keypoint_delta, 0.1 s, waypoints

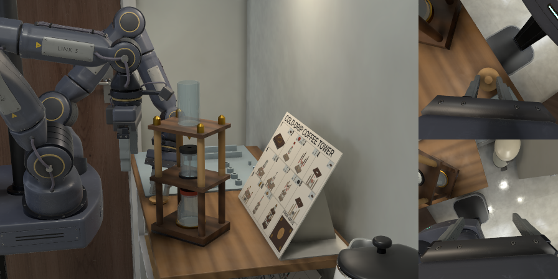R -178 418 1286, 0 100 0, -1 0 -100, 110. L -156 676 1738, -18 91 -37, -90 0 43, 36. Base. Camera 712, 0 28 96, 100 1 0

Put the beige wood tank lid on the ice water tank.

R500500500 L499505498 B500499500
